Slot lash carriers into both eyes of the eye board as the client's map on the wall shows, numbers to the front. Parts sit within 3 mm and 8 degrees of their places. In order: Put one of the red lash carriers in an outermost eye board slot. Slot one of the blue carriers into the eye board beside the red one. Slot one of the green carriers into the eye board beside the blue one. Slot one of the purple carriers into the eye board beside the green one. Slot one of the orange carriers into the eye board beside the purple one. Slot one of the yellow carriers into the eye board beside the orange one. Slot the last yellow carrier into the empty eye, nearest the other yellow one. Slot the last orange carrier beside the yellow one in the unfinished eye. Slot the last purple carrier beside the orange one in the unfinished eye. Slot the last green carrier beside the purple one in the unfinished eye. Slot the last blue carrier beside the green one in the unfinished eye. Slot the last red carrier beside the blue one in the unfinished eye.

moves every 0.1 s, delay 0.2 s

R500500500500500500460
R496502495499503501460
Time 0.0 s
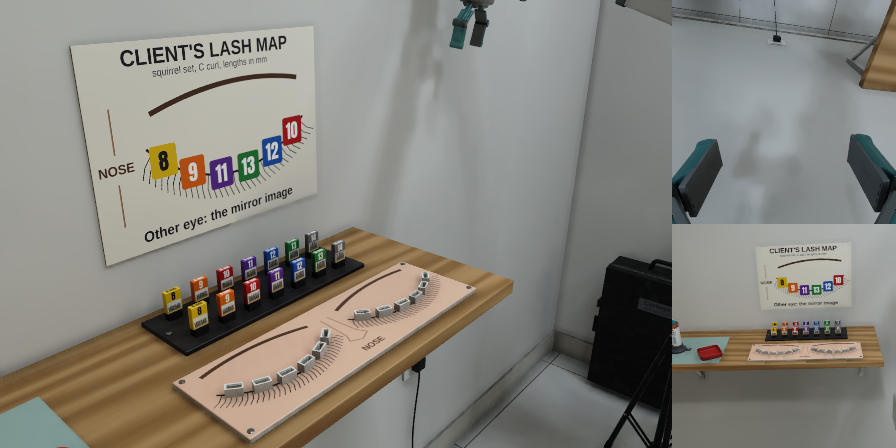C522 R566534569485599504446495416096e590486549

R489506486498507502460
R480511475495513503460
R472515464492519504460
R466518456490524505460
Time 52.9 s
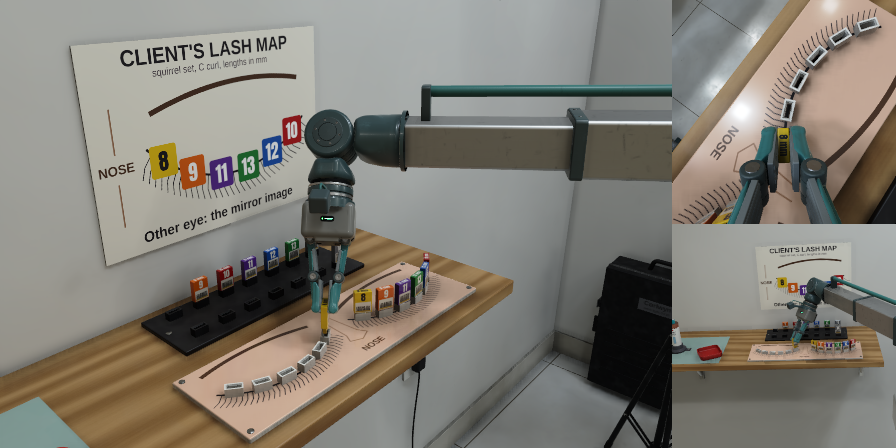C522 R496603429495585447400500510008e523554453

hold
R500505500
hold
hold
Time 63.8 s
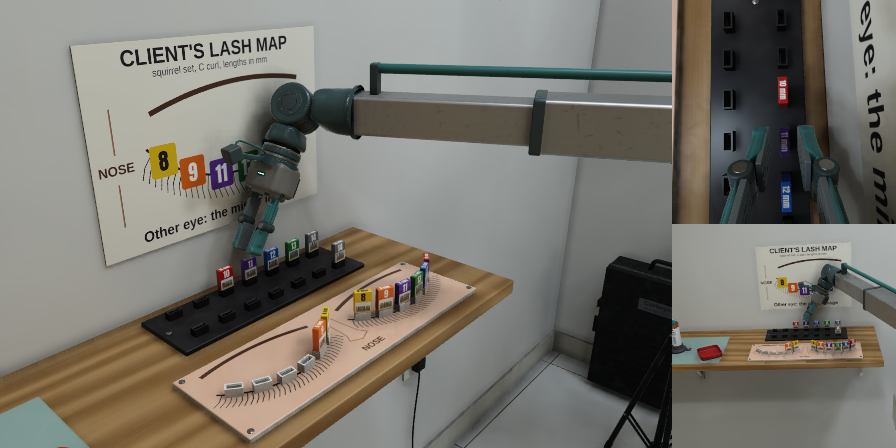C522 R465600471466586463427500568022e508551484

R500511500
hold
hold
R500501500500500500478
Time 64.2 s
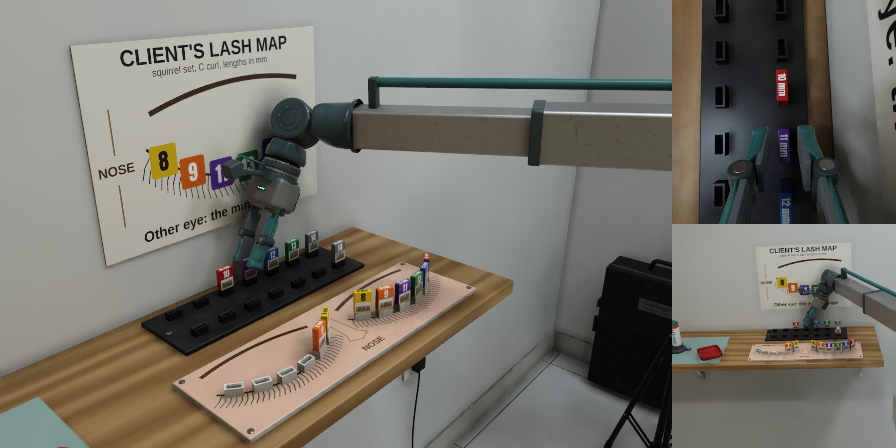C522 R465605471466586463427500568022e508555484

hold
hold
hold
hold
hold
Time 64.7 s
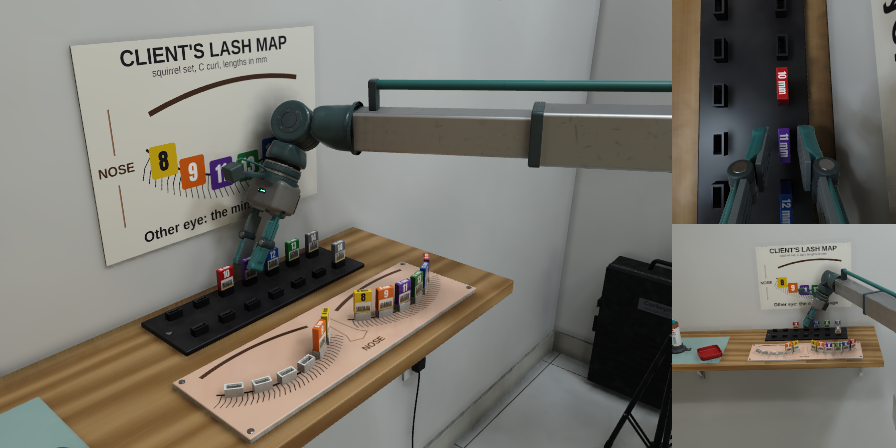C522 R465606471466586463427500568022e508556484

hold
hold
R500498500
R500490500
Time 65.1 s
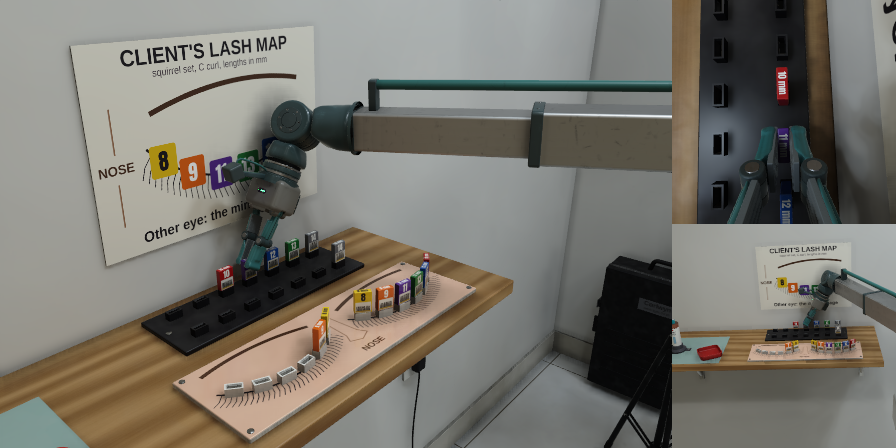C522 R465606471466586463427500568008e508556484

R501480498
R504469491
R509462480500499500500
R515460465500497500500
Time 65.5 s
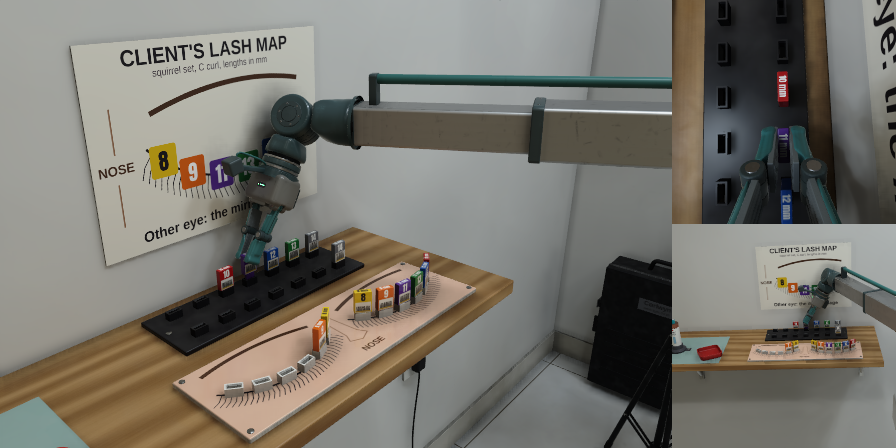C522 R465601470466586462427500568008e508551483

R520463453500496500500
R524469444500495500500
R526473439500495500500
R528480436500495500500
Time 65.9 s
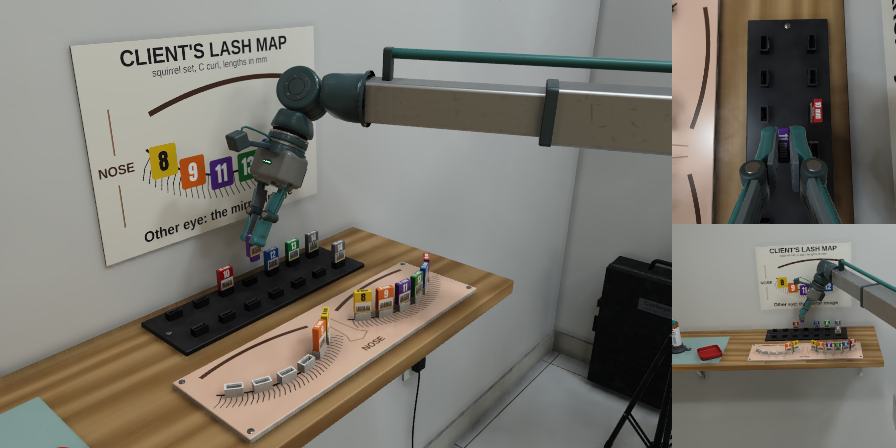C522 R470589457467586462424500565008e513540472

R529485435500495500500
R529493434500495500500
R529501434500495500500
R527513436499496500500
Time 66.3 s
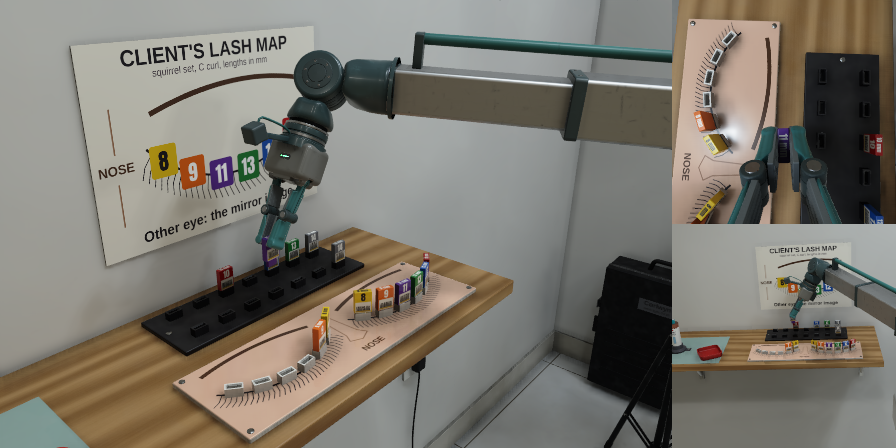C522 R480583437469586460421500561008e522536454

R525524441499497500500
R520534453
R514538467
R509536481
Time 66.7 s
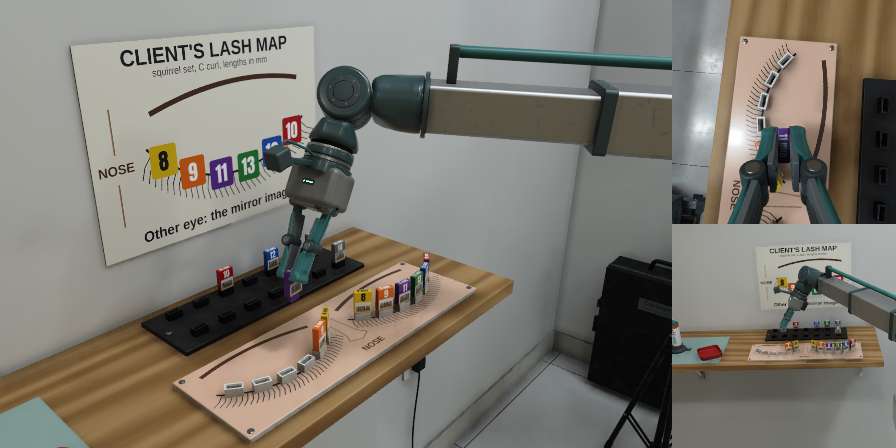C522 R488589418470586459419500558008e529541438

R505530490
R502519496
hold
hold
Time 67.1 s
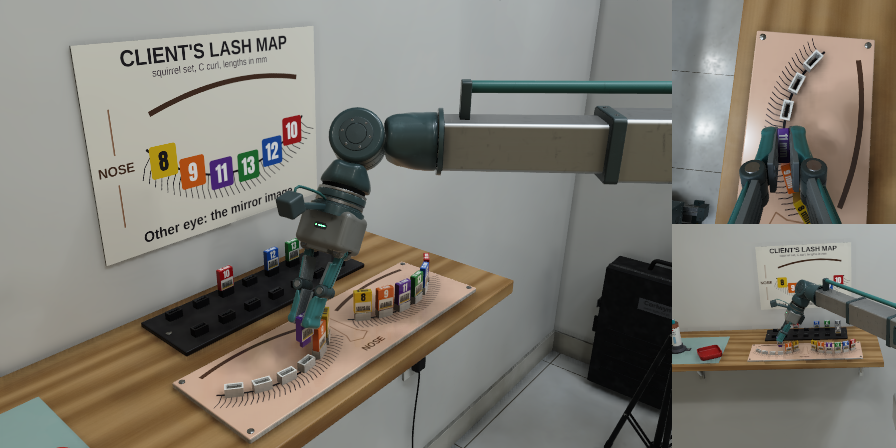C522 R490599413470586458418500558008e532550434

R500501500
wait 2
R500504500
R500508500
R500511500
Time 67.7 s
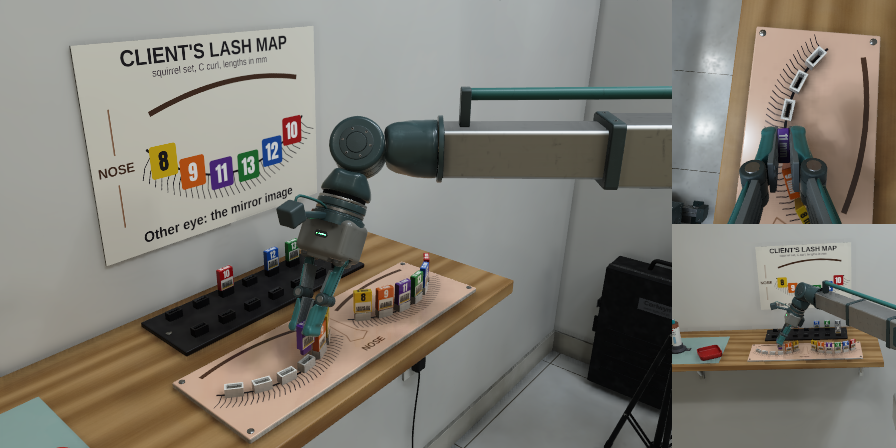C522 R490600413470586458418500558008e532551433

R500512500
R500512500
R500512500
hold
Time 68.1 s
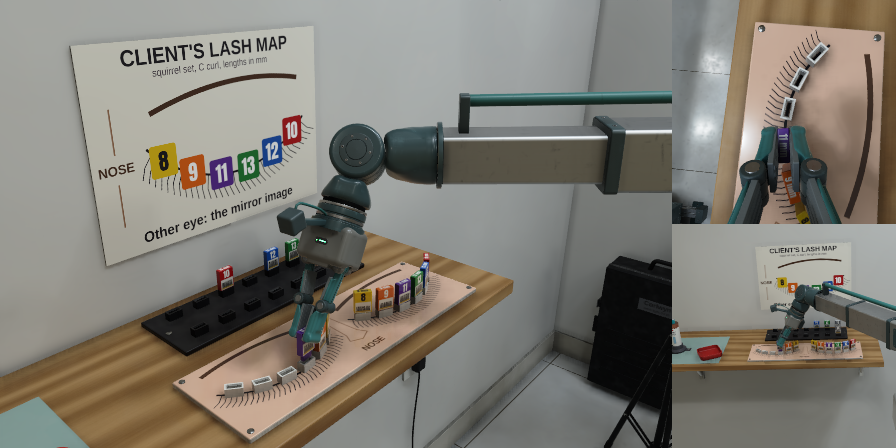C522 R490604413470586458418500558008e532554434

R500505500
hold
hold
R500503500501500500514
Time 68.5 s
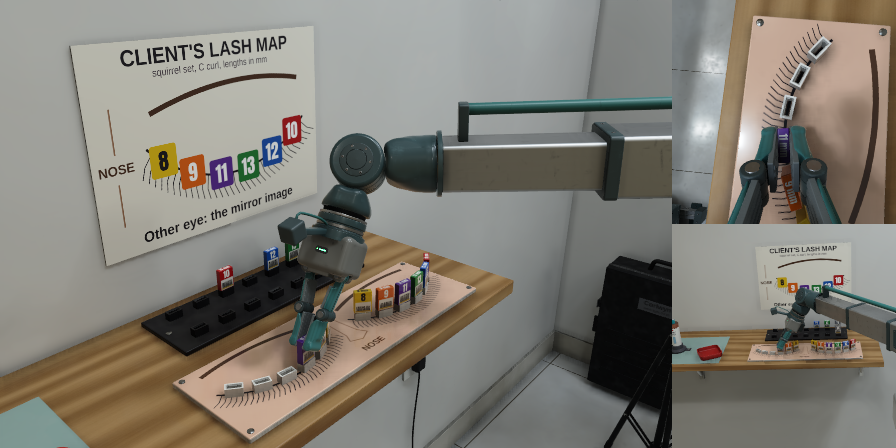C522 R490606413470586458419500558008e532556434

hold
hold
R500502500500500499500
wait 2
R500495500
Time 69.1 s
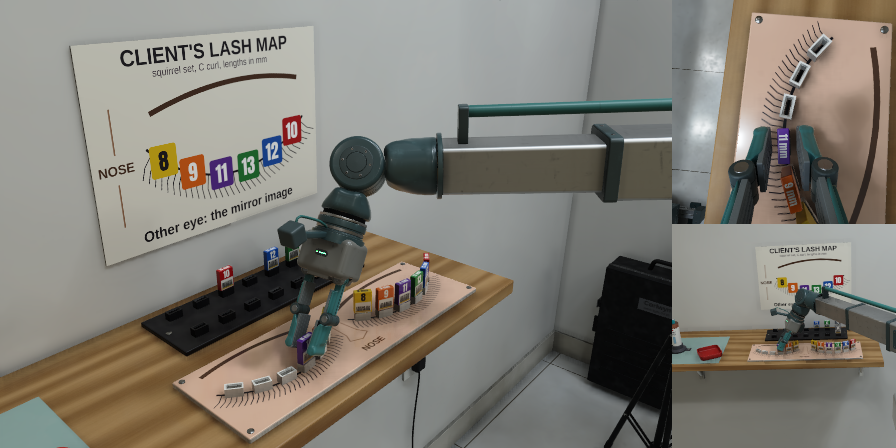C522 R490606413470586459419500558022e532556433

R500486501
R500473503
R499462509
R498457520
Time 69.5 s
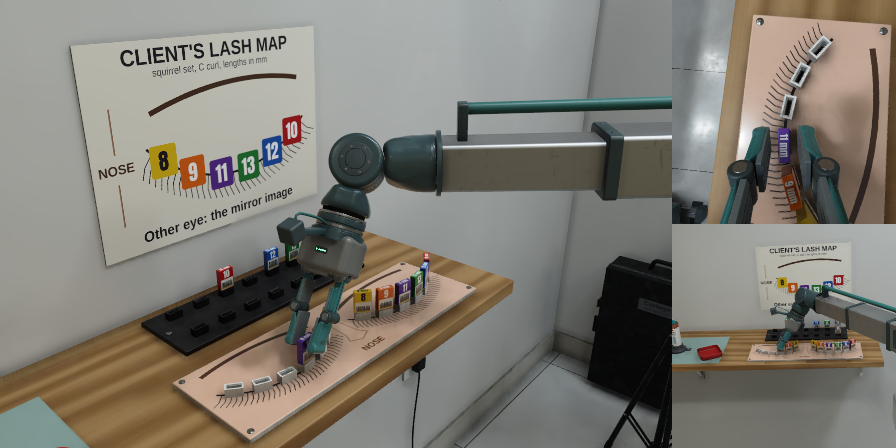C522 R490604413471586459419500558022e532553434

R496457535
R494465549
R493474559500501500500
R493485564500502500500
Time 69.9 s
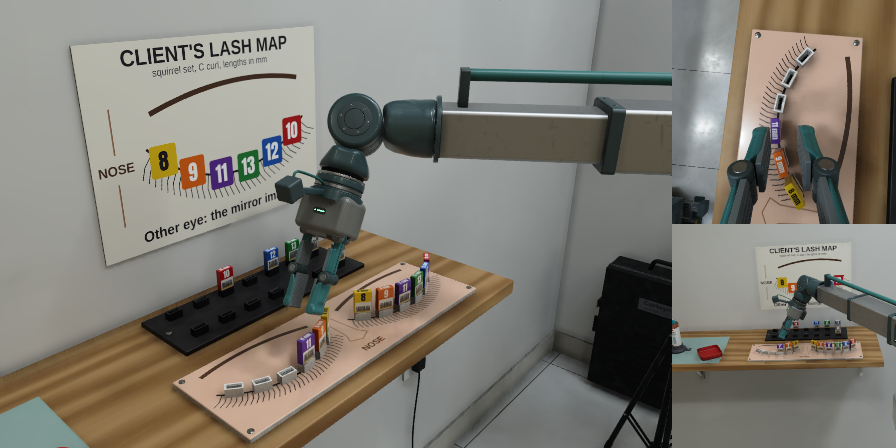C522 R489591420471586459419500558022e530541442

R492493567500504500500
R492500569500504500500
R492505569501504500500
R492509568501504500500
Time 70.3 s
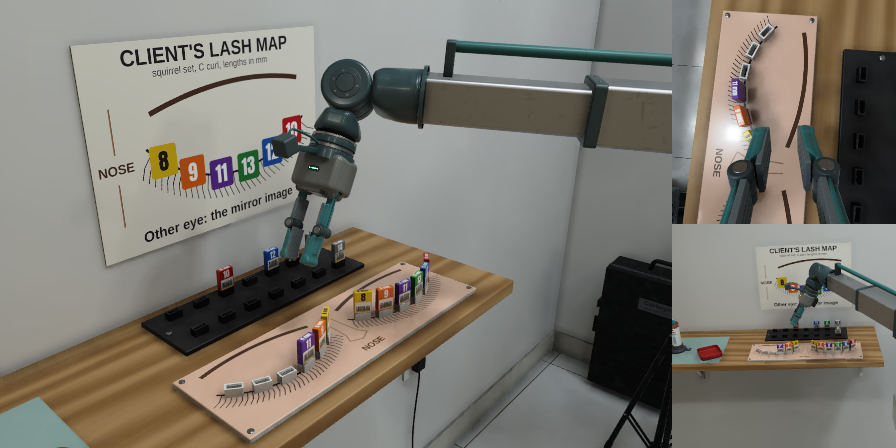C522 R487586440470586459420500560022e528538460

R492512568501504500500
R492515567501505500500
R492518567501505499500
R493519563
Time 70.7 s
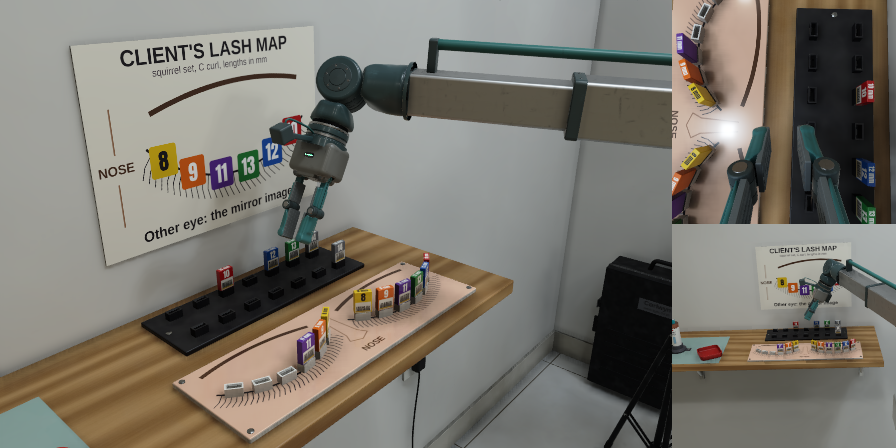C522 R484588462468586461423500563022e526541478

R494520556500503499500
R495519544500503500500
R497517533
R498513521
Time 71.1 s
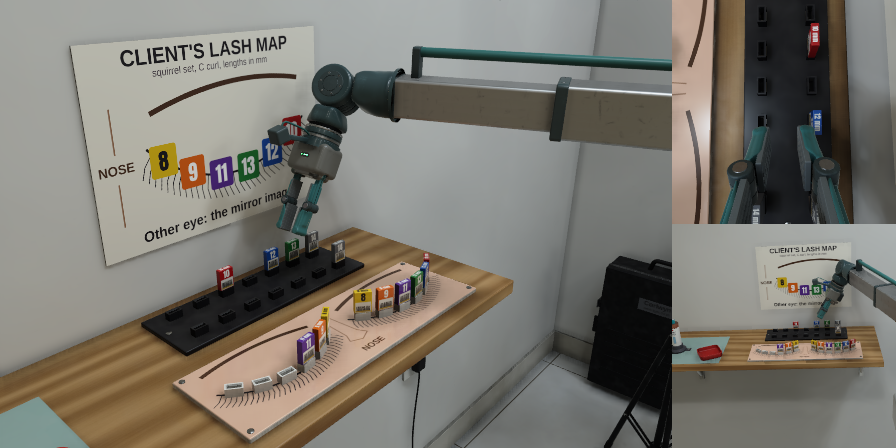C522 R482594482467587463426501567022e523546494

hold
hold
hold
hold
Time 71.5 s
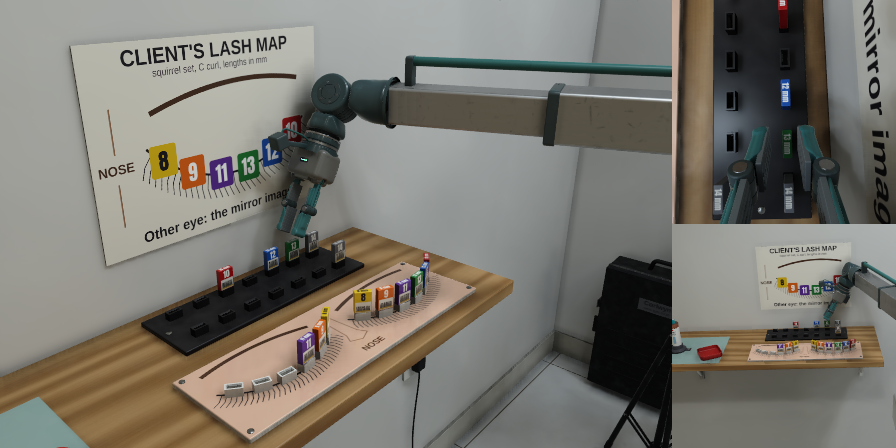C522 R481598489466587463427500568022e523549499

R500510500
R500518500
R500522500
R499518500
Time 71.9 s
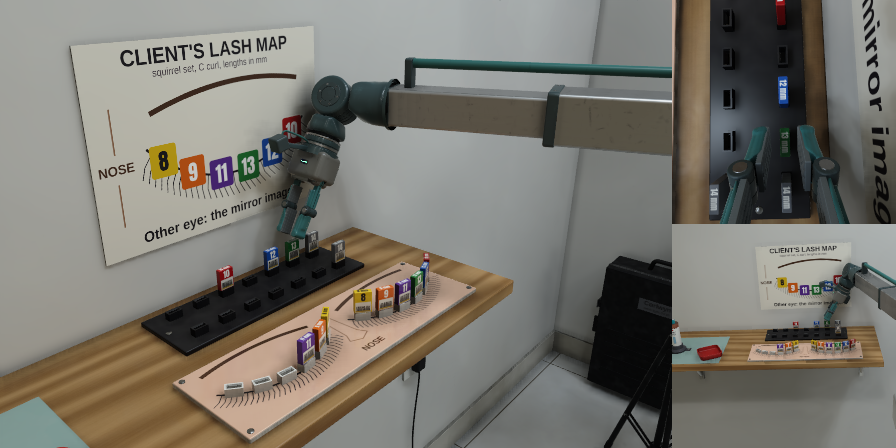C522 R481601489466587464427500568022e523551499

R500511500
hold
hold
R500501500500500500478
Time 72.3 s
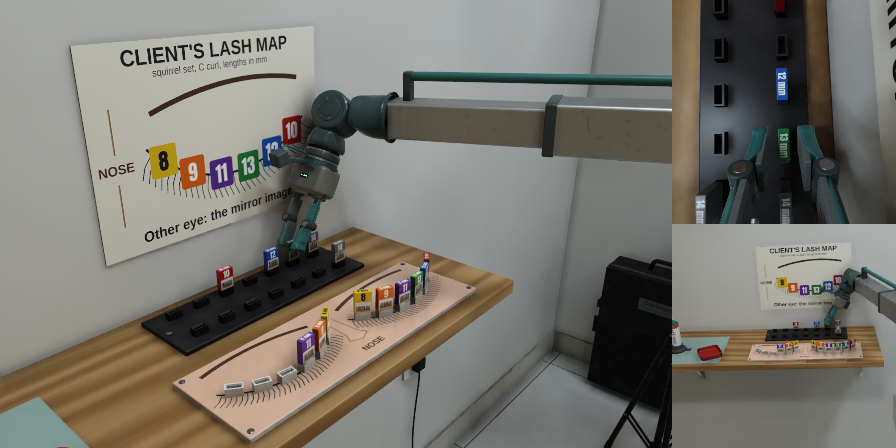C522 R481605489466587463427500568022e523555499

hold
hold
hold
hold
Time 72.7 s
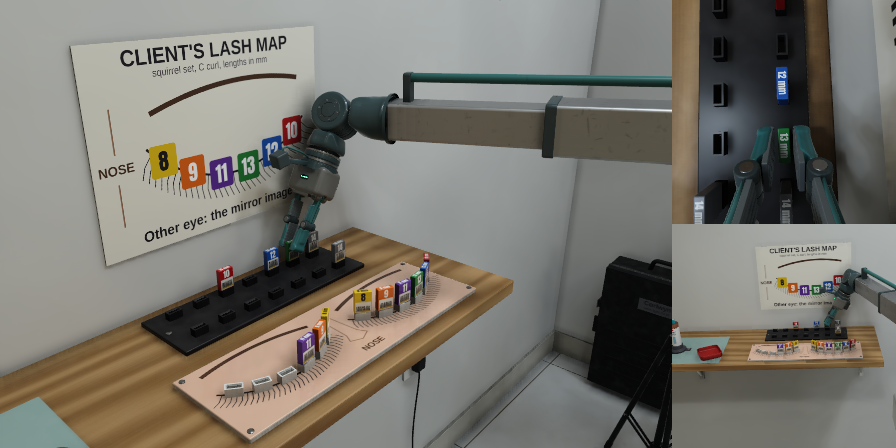C522 R481606489466587463427500568009e523555499

hold
R500498500
R500490500
R500479499
R500465495500501500500
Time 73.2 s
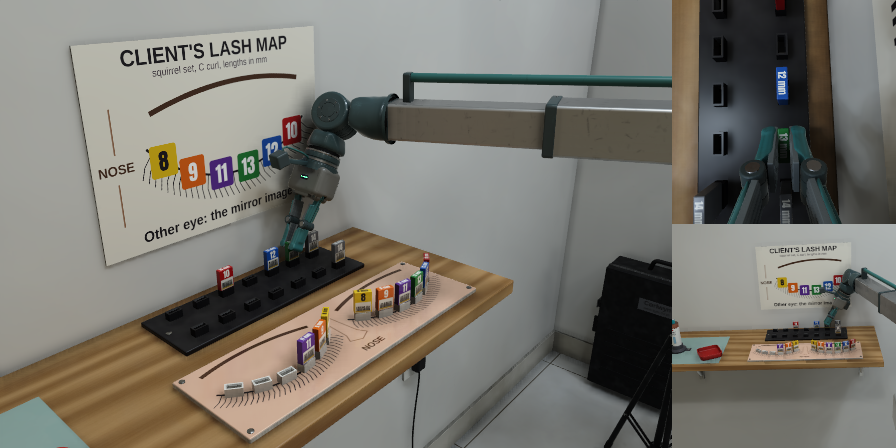C522 R481605489466587463427500568008e523555499

R501454489
R501448475500502500500
R502449462500502500500
R502455448500503500500
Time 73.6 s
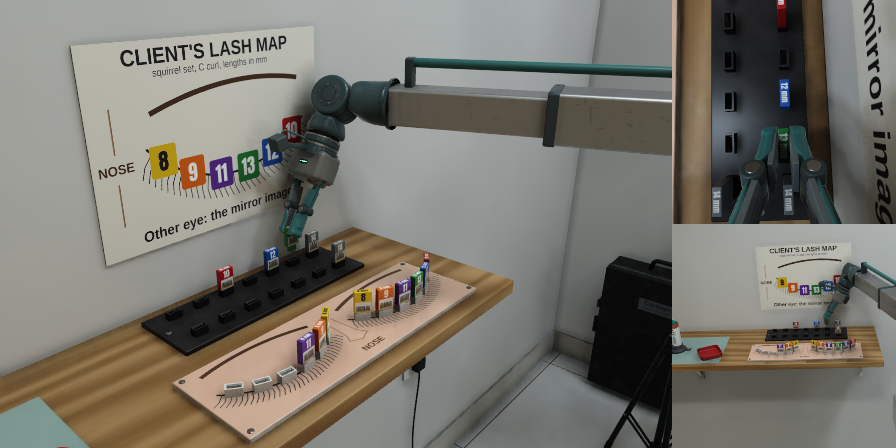C522 R481594487466587464427500568008e523543496

R502463438500503500500
R503472432500504500500
R503480428500504500500
R503487427500504500500
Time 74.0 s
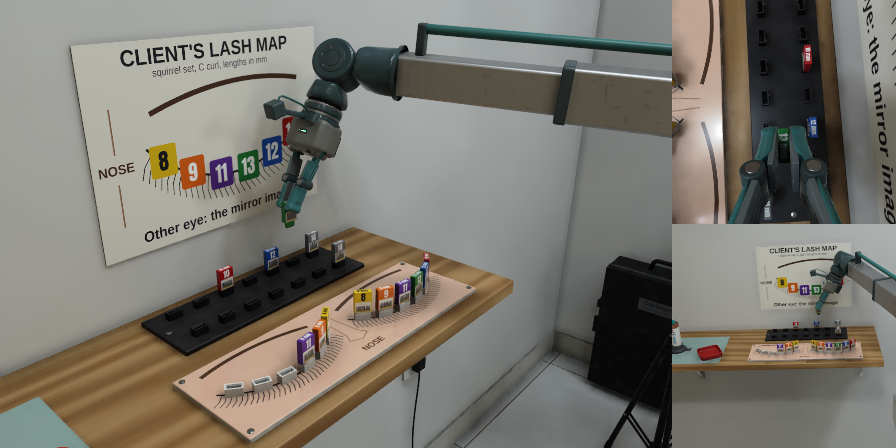C522 R482580470465587465429500571008e525532479

R503494426500504500500
R503501426499504500500
R503506426499504500500
R503513427500504500500
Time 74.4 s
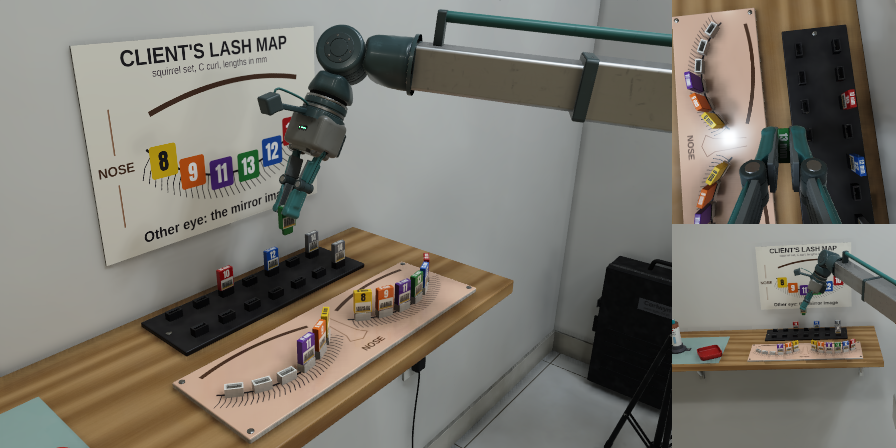C522 R483576447464587467433500574008e528529457

R503520429500503500500
R502529432
R502537438
R502542451
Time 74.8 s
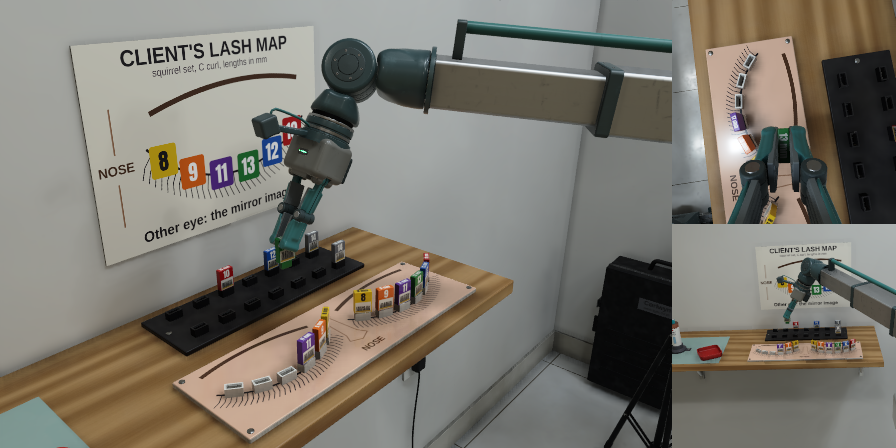C522 R484581424462587468436500577008e530534436

R502544464
R501538478
R501531489
R500519495
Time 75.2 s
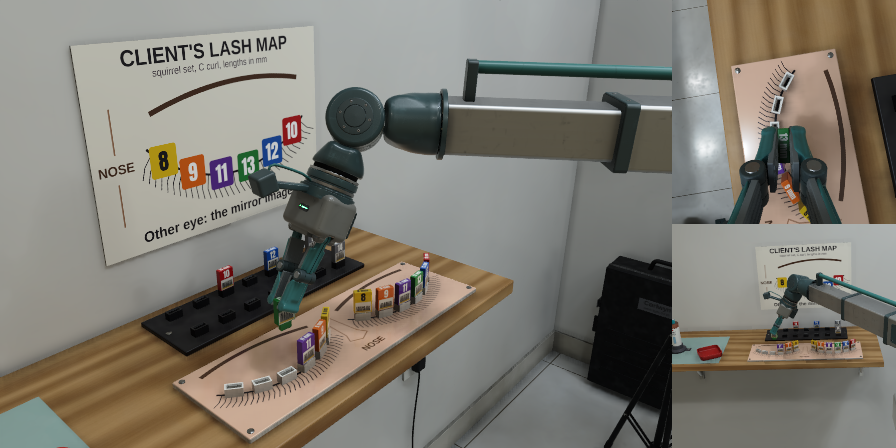C522 R484594408462587468436500577008e531546424

R500511498
R500504499
hold
hold
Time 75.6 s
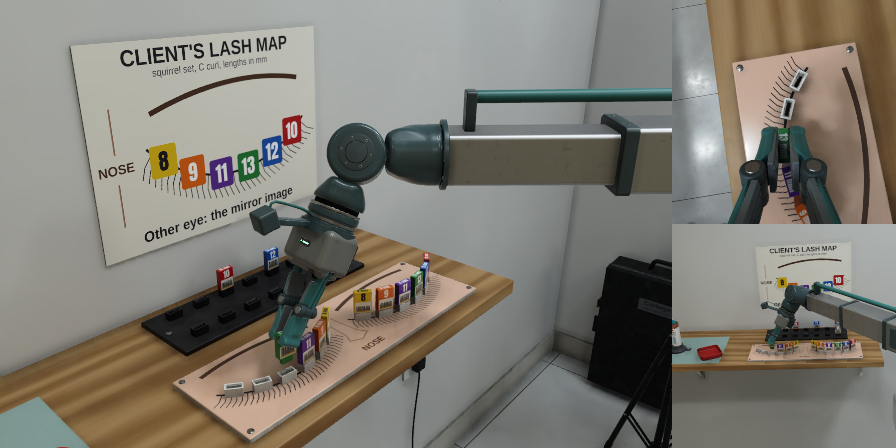C522 R484600407462587468436500577008e531550423

R500504500
R500508500
R500511500
R500511500
R500512500
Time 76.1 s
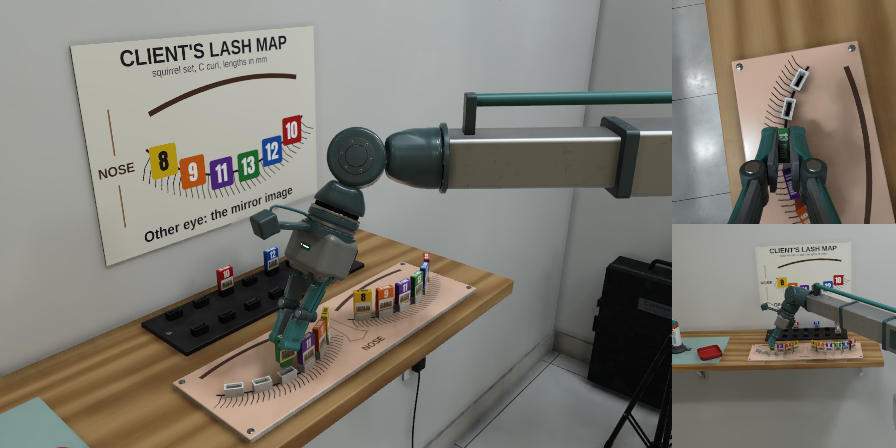C522 R484602406462587468436500577008e531552423

R500512500
hold
hold
hold
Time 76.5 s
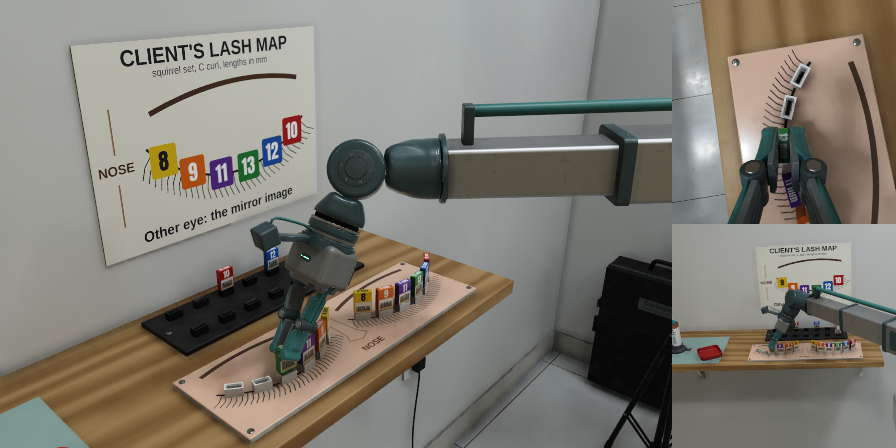C522 R484605406462587468436500577008e531555423

R500502500500500500514
hold
hold
hold
hold
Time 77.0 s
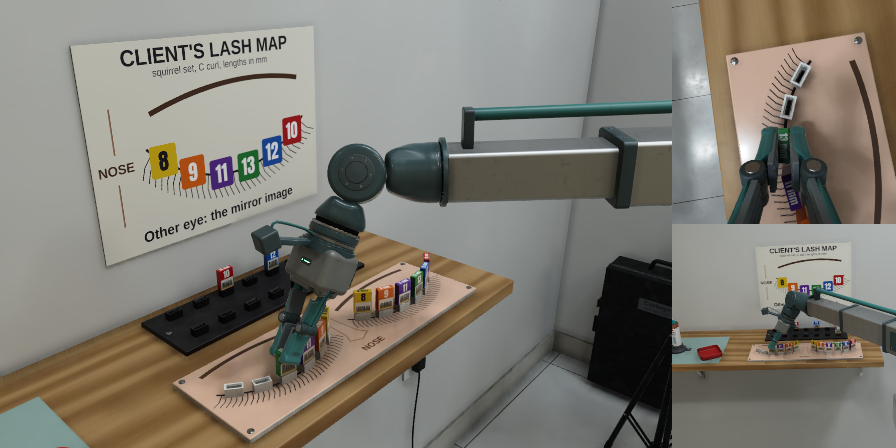C522 R484606406462587468436500577011e531556423

hold
R500498500
R500490500
R500480501
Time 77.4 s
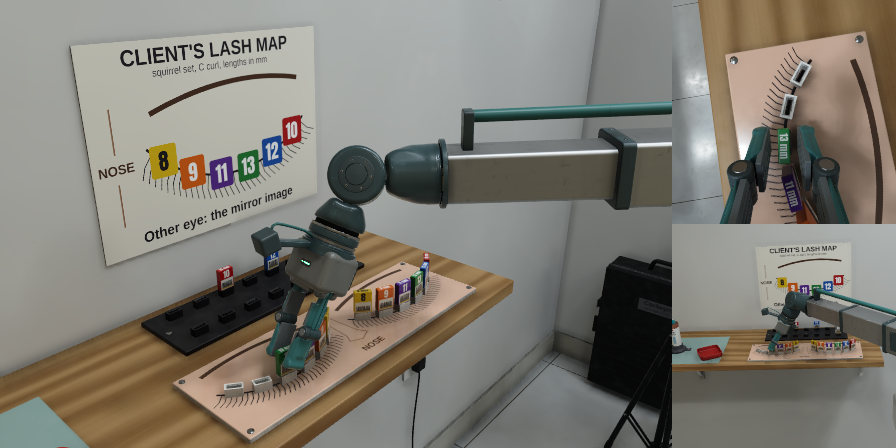C522 R484606406462587468436500577022e531556423

R500468506
R498459513
R496457527
R494460540
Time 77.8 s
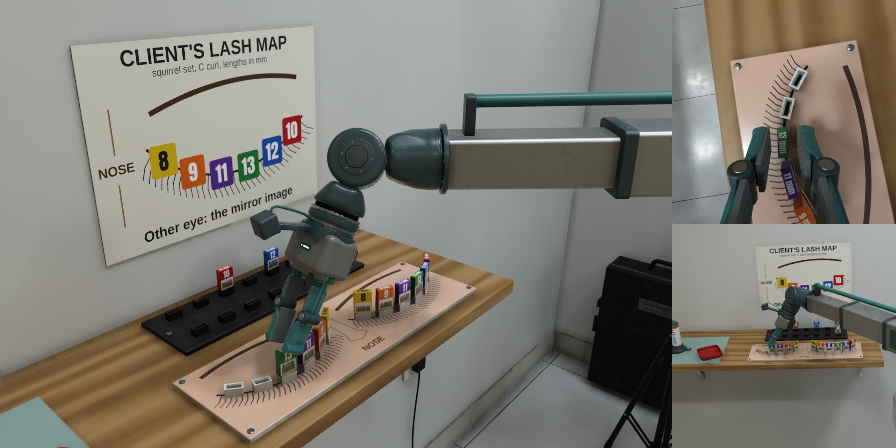C522 R484598408462587468436500577022e531548424

R492470553
R491479560500498500500
R490489565500497500500
R490496566500496500500
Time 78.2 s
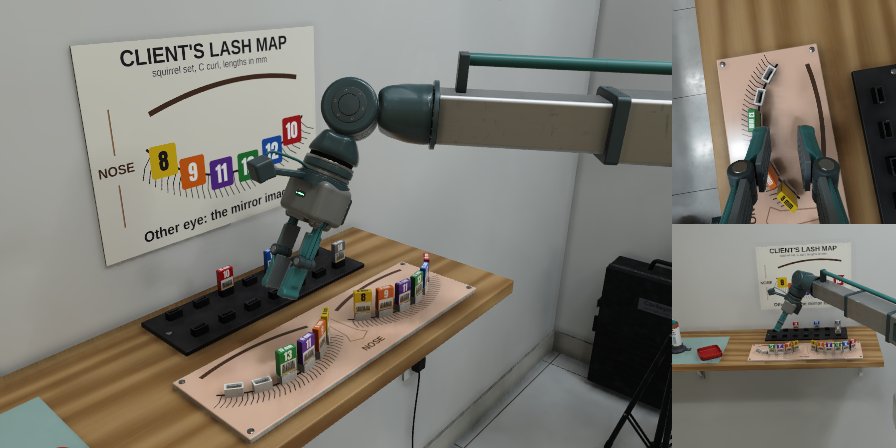C522 R482587422462587468436500577022e528539437

R489503567500496500500
R490507567500496500500
R490511567500496500500
R490513566500496500500
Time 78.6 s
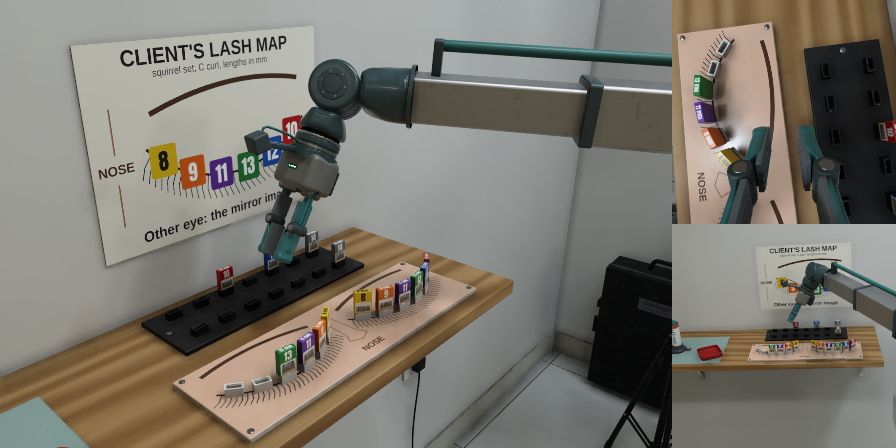C522 R478587444464587466432500574022e524538457

R490516565500496500500
R490519564500496500500
R491520558500497500500
R493520549500497500500
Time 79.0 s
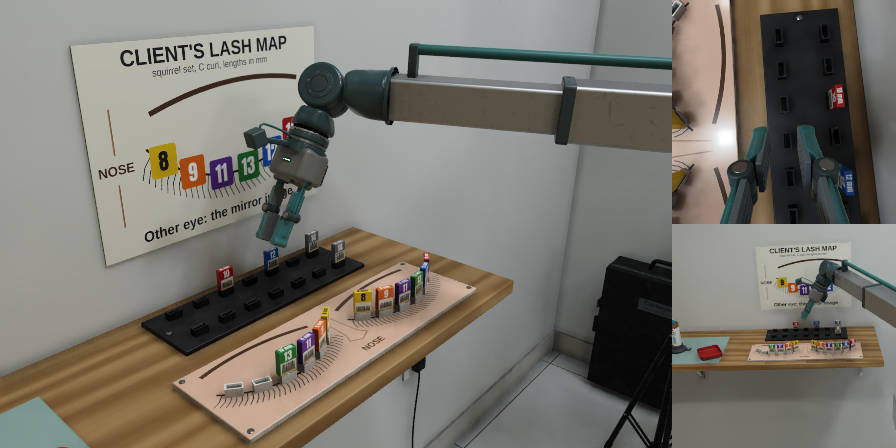C522 R475591464465587464429500570022e519542477

R495517537
R496515526
R498510515500499501500
R499506507
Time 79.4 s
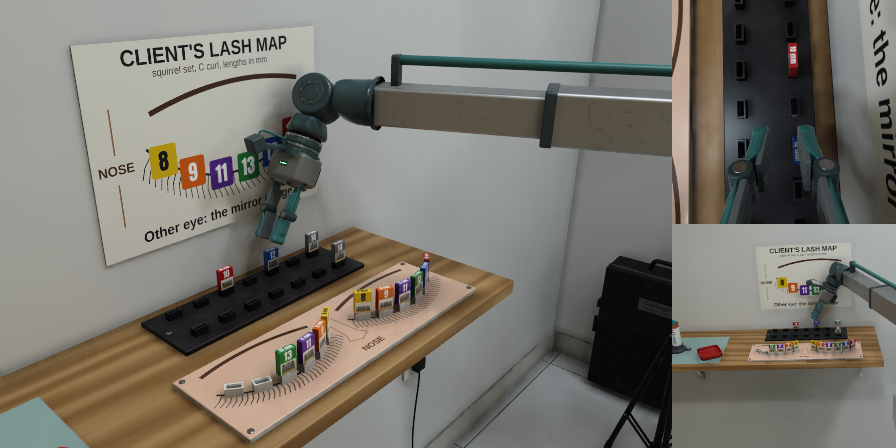C522 R473597478466587463427501569022e516548490

hold
hold
hold
R500510500
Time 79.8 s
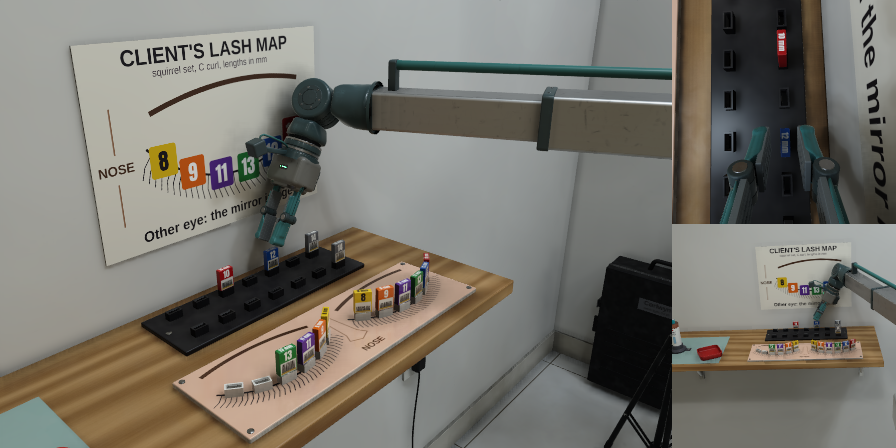C522 R473598480466586463427500568022e516549491

R500519500
R500522500
R499518500
R500511500
hold
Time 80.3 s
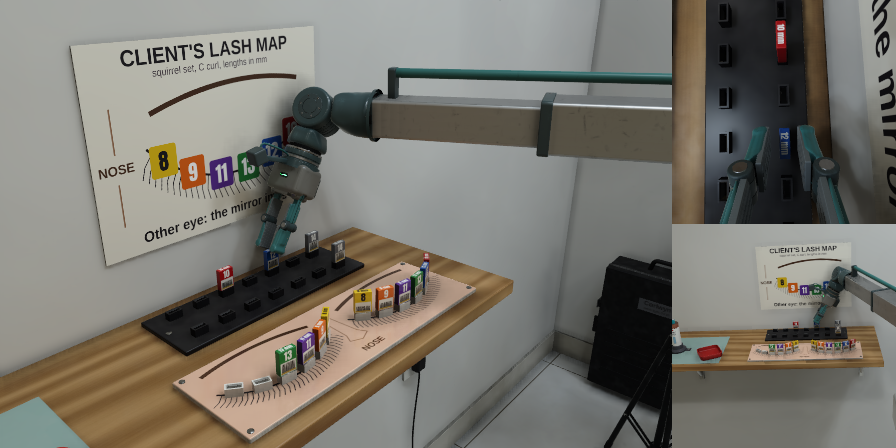C522 R473604480466586463427500568022e515554491

hold
R500500500500500500478
hold
hold
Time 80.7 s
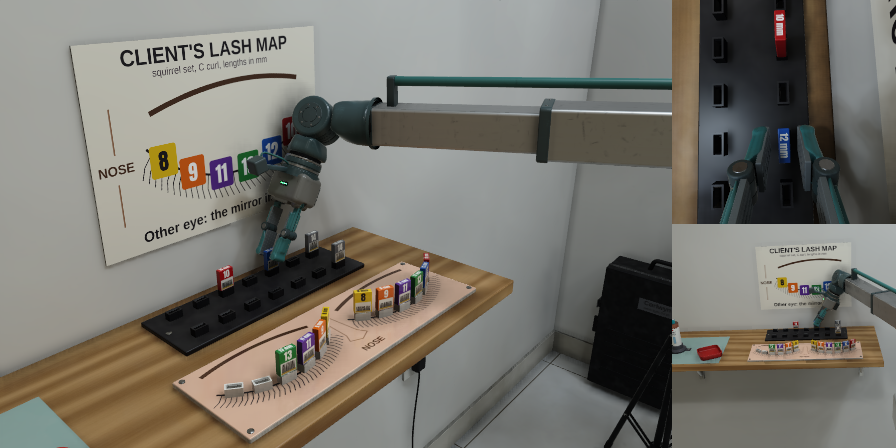C522 R473606480466586463427500568022e515555491

hold
hold
hold
R500499500
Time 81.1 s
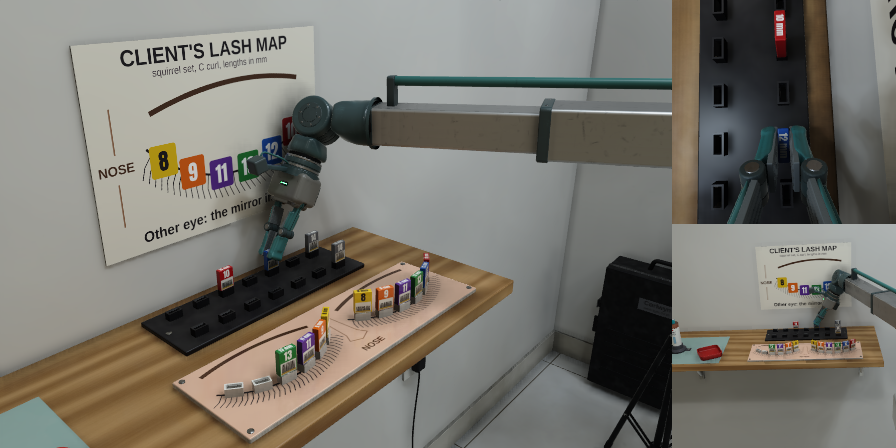C522 R473605480466586463427500568008e515555491

R500491500
R500481498
R501471488500502500500
R501466474500505499500
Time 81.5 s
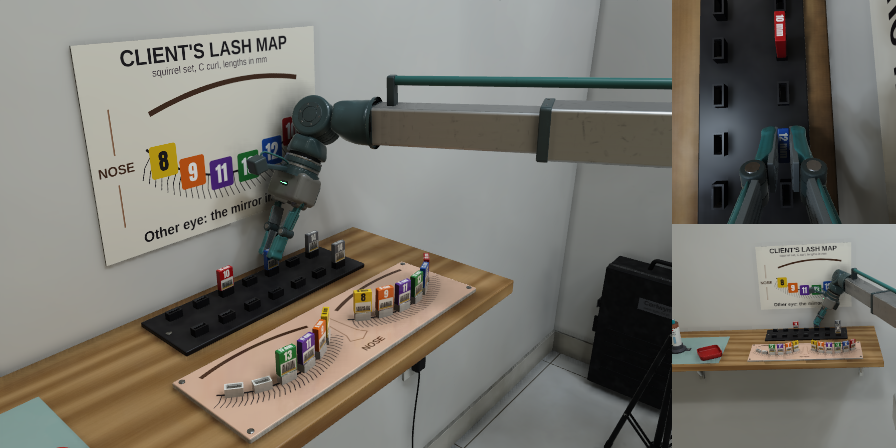C522 R473604480466586463427500568008e515553491

R502466457500508499500
R502469444500510500500
R503473437501511500500
R502476433500512501500
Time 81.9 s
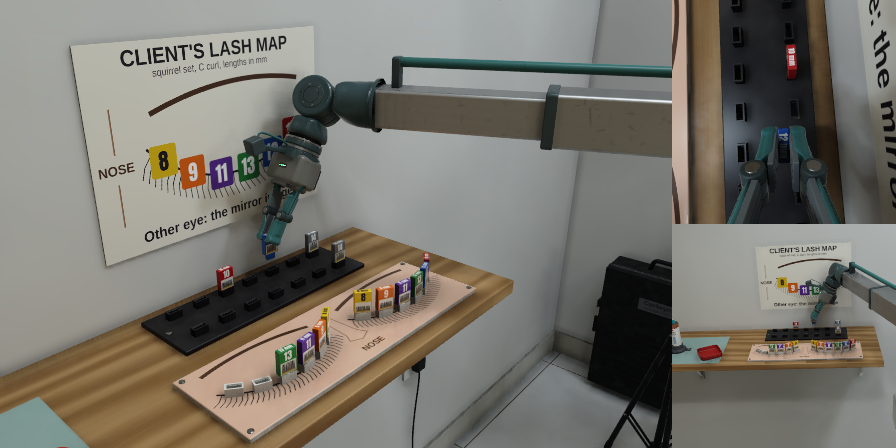C522 R473594471464587465431501572008e517544480

R503480431500512500500
R503484429500513500500
R503488428500513500500
R503491428500513500500
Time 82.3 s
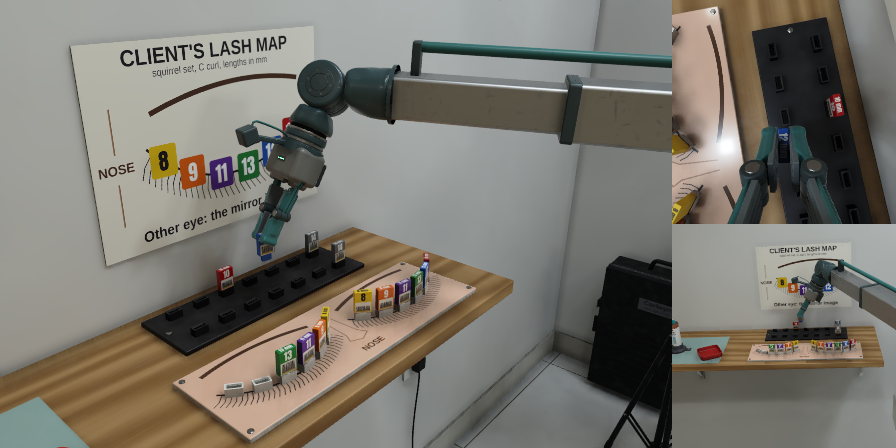C522 R474587450460587470441500581008e522538458

R503497428499513501500
R504504428499512500500
R504513430
R505522434500505500500
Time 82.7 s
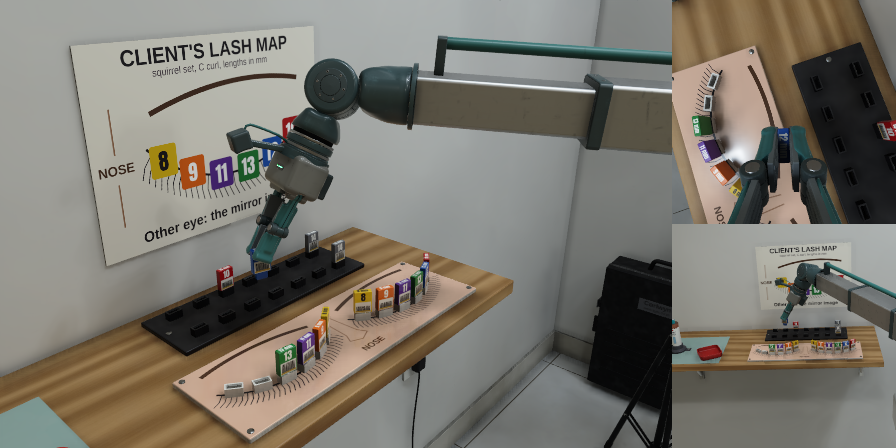C522 R475584427456587477453500588008e525536434

R504531446
R504535459
R503534474
R502529485
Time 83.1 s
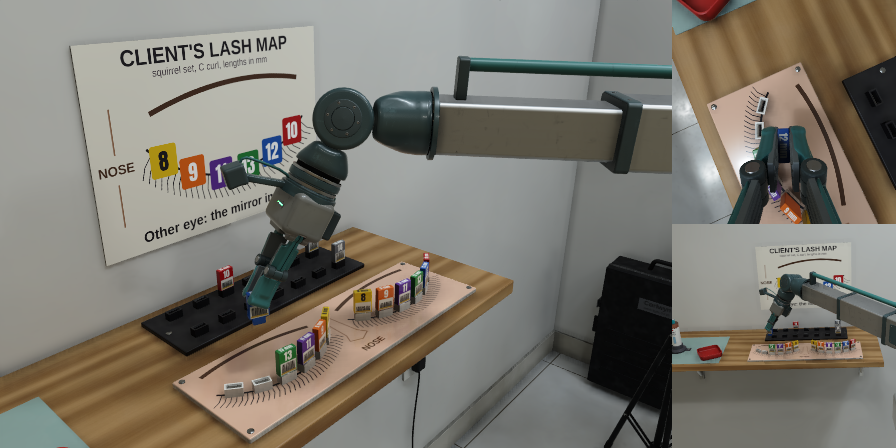C522 R477591407454587479459500591008e528544417

R501518494
R501510498
hold
hold
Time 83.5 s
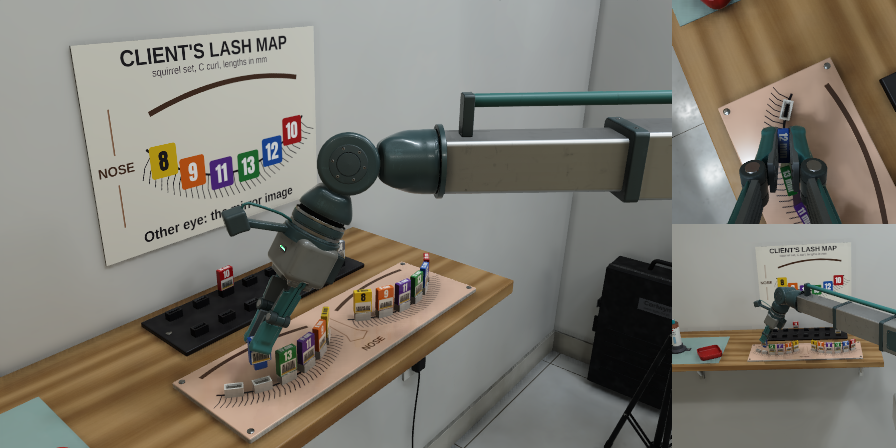C522 R477600402454587479459500591008e528550413

hold
R500504500
R500508500
R500511500
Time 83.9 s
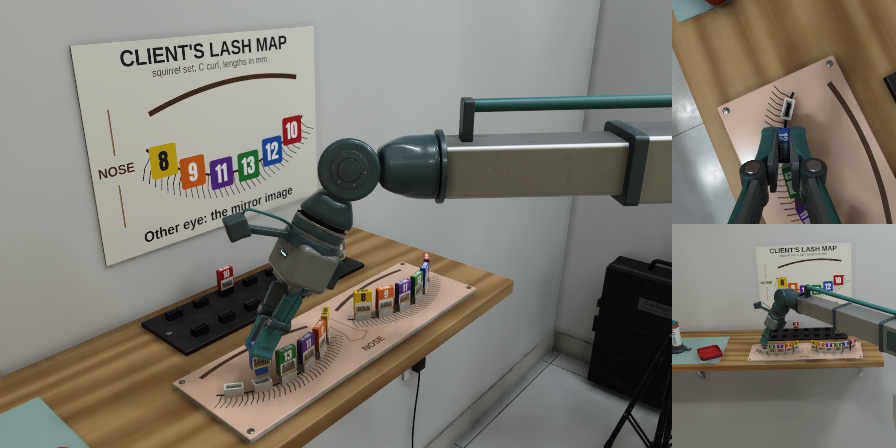C522 R477600402454587479459500591008e528551413

R500512500
R500512500
R500512500
hold
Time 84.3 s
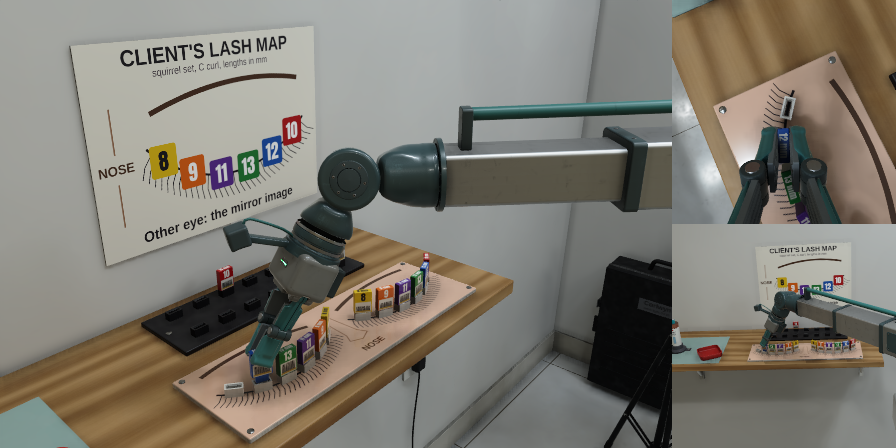C522 R477604402454587479459500591008e528554413

hold
hold
R500503500500500499514
hold
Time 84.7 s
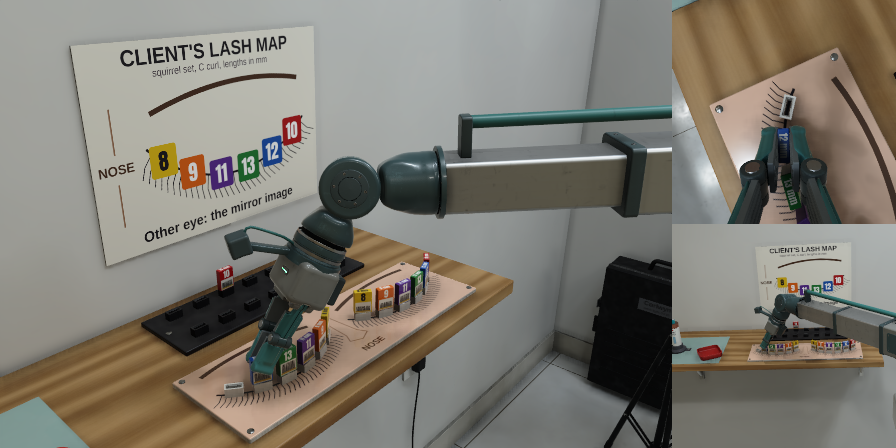C522 R477605402454586479459500591008e528555413

hold
hold
hold
hold
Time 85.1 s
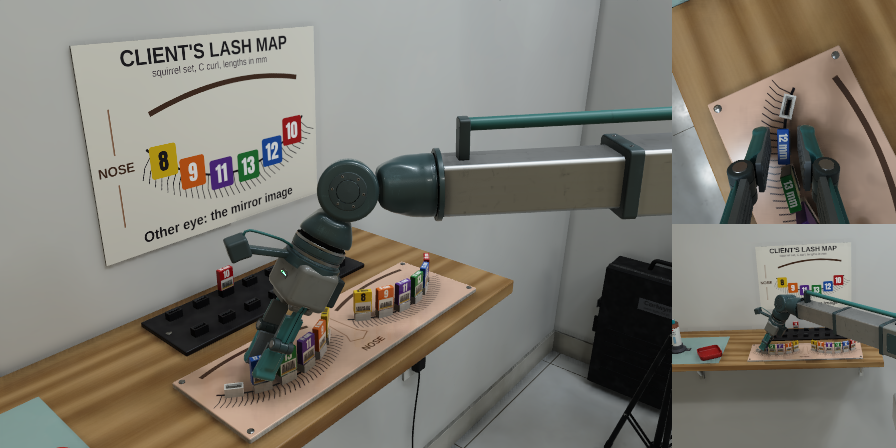C522 R477606402455587479459500591022e528556413

R500494500
R500484500
R499470503
R497458508
R494451519
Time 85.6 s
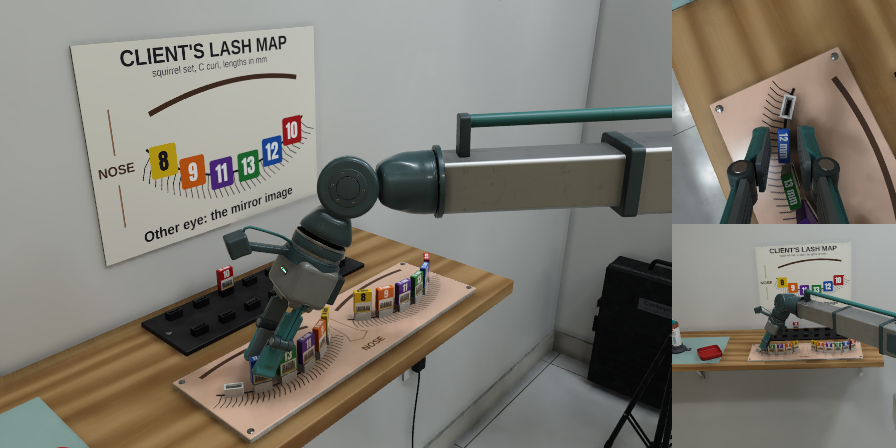C522 R477604402455587479459500591022e528552414

R489450533
R484456547500497501500
R480465557500493501500
R478477564500489501500
